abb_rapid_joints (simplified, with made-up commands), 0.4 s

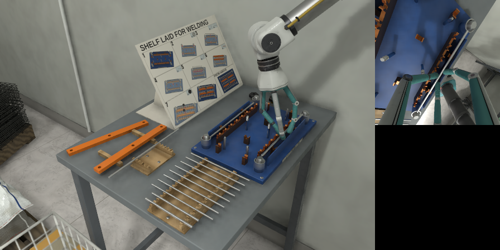R joints 48 111 -84 114 103 -67 -140, 159 -600 52, -23 20 -95, -70 64 30, 21, tips 0 -3 198, 20 12 200, -20 12 200. Torso joints 432. Base. Camera 468 233 640, -3 -84 -55, -100 5 -3
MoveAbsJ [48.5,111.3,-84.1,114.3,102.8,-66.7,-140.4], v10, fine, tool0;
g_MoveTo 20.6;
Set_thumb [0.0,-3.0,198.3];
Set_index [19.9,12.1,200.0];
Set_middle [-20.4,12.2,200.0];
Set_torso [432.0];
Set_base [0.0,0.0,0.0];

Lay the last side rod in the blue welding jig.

g_MoveTo 28.3;
Set_thumb [0.0,-9.0,200.0];
Set_index [23.1,13.7,200.0];
Set_middle [-23.7,13.8,200.0];
Set_base [0.0,-0.1,0.0];
